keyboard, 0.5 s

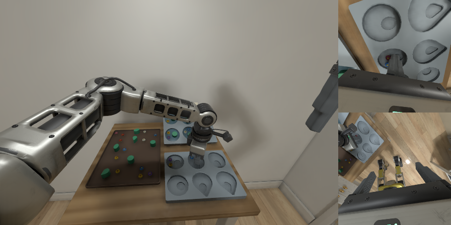R 258 96 120, 0 100 0, 90 0 -44, 110. L 111 408 342, 0 100 0, -40 0 -92, 0. Base. Camera 430, 0 49 87, 100 0 0

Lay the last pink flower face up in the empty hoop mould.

L> d3 r1 w8
